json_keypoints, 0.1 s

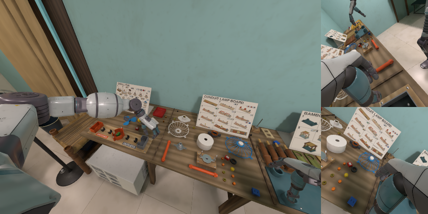R 494 -430 991, -7 -1 -100, 100 0 -7, 119, tips 21 -14 152, 30 130 154, 6 130 154. L 578 270 923, 1 1 -100, 2 100 1, 33, tips 21 -31 153, 34 -85 155, 9 -85 155. Base. Camera 125 30 1553, 76 27 -60, 34 -94 0
{"right": {"points": [503.0, -429.2, 1110.5, 424.8, -429.7, 996.0, 563.5, -430.1, 985.7], "thumb": [21.3, -13.6, 151.9], "index": [29.9, 129.6, 153.6], "middle": [5.7, 130.3, 154.5]}, "left": {"points": [577.1, 269.1, 1043.3, 578.6, 296.5, 923.4, 577.4, 243.1, 923.1], "thumb": [21.4, -31.0, 153.5], "index": [33.5, -84.9, 154.7], "middle": [8.9, -84.8, 154.6]}, "base": [0.0, 0.0, 0.000]}

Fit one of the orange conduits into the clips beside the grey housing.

{"right": {"points": [503.0, -429.5, 1109.9, 424.9, -429.9, 995.4, 563.5, -430.2, 985.1], "thumb": [21.2, -13.5, 151.9], "index": [30.0, 129.5, 153.6], "middle": [5.7, 130.2, 154.5]}, "left": {"points": [579.2, 215.6, 1042.3, 580.8, 242.1, 922.2, 580.1, 188.5, 922.3], "thumb": [21.4, -30.9, 153.5], "index": [34.1, -84.7, 154.5], "middle": [8.8, -85.0, 154.7]}, "base": [0.0, -0.1, 0.000]}
